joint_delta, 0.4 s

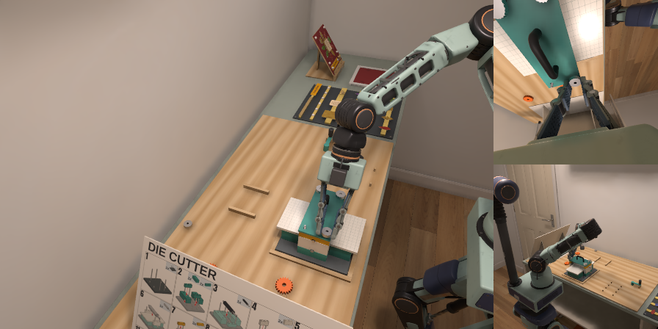R joints 62 56 84 123 -45 49 -46, 418 115 973, 0 41 -91, -100 -1 0, 23. Torso joints 376. Base. Camera 338 681 1657, 35 -67 -65, -90 -43 -4

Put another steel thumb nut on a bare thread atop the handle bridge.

R500501499499499500499511 B500500500
